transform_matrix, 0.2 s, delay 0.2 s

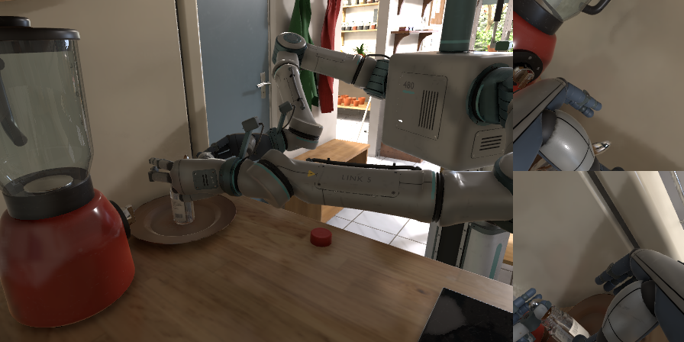R 608 -59 103, 81 52 -27, 54 -84 2, 70, tips 15 5 122, 21 89 123, 4 90 123, -13 90 119, -28 91 104. L 696 1 134, 14 -99 -10, -99 -14 3, 77, tips 15 -2 122, 24 -94 122, 6 -94 123, -9 -29 76, -18 -32 67. Camera 744 640 346, -29 -89 -36, -95 32 -3
right matrix: 0.212 0.544 0.812 0.608 0.160 -0.839 0.520 -0.059 0.964 0.020 -0.265 0.103; gripper: 0.070; thumb: 0.015 0.005 0.122; index: 0.021 0.089 0.123; middle: 0.004 0.090 0.123; ring: -0.013 0.090 0.119; little: -0.028 0.091 0.104
left matrix: 0.045 -0.989 0.140 0.696 -0.093 -0.144 -0.985 0.001 0.995 0.032 -0.099 0.134; gripper: 0.077; thumb: 0.015 -0.002 0.122; index: 0.024 -0.094 0.122; middle: 0.006 -0.094 0.123; ring: -0.009 -0.029 0.076; little: -0.018 -0.032 0.067

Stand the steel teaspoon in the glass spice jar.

right matrix: 0.212 0.544 0.812 0.608 0.160 -0.839 0.520 -0.058 0.964 0.020 -0.265 0.103; thumb: 0.015 0.004 0.122; middle: 0.005 0.090 0.123; ring: -0.012 0.090 0.120; little: -0.028 0.091 0.103
left matrix: 0.045 -0.989 0.139 0.696 -0.095 -0.143 -0.985 0.001 0.994 0.031 -0.100 0.157; gripper: 0.080; thumb: 0.015 0.000 0.122; index: 0.023 -0.095 0.122; middle: 0.006 -0.095 0.123; ring: -0.009 -0.032 0.078; little: -0.018 -0.032 0.070
